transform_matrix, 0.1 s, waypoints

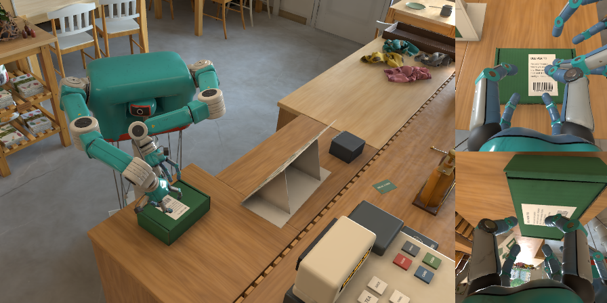R 597 -32 950, -14 46 -88, -96 15 23, 60, tips 0 -37 123, 37 0 123, 0 36 123, -36 0 123. L 505 -8 950, 58 34 -74, 81 -32 48, 60, tips 0 37 123, 37 0 123, 0 -37 123, -37 0 123. Base. Camera 1566 -248 1973, -71 31 -63, 36 93 5
right matrix: -0.235 -0.962 -0.141 0.597 -0.876 0.147 0.459 -0.032 -0.421 0.231 -0.877 0.950; gripper: 0.060; thumb: 0.000 -0.037 0.123; index: 0.037 0.000 0.123; middle: 0.000 0.036 0.123; ring: -0.036 0.000 0.123
left matrix: 0.071 0.814 0.577 0.505 0.883 -0.320 0.344 -0.008 0.465 0.485 -0.741 0.950; gripper: 0.060; thumb: 0.000 0.037 0.123; index: 0.037 0.000 0.123; middle: 0.000 -0.037 0.123; ring: -0.037 0.000 0.123
base: 0.000 0.000 0.000

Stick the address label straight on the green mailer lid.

right matrix: -0.238 -0.962 -0.137 0.599 -0.875 0.151 0.460 -0.082 -0.422 0.229 -0.877 0.969; thumb: 0.000 -0.036 0.123; middle: 0.000 0.037 0.123; ring: -0.037 0.000 0.123
left matrix: 0.067 0.816 0.575 0.482 0.883 -0.317 0.347 0.038 0.465 0.484 -0.741 0.971; thumb: 0.000 0.036 0.123; ring: -0.037 0.000 0.124
base: 0.000 0.000 -0.001
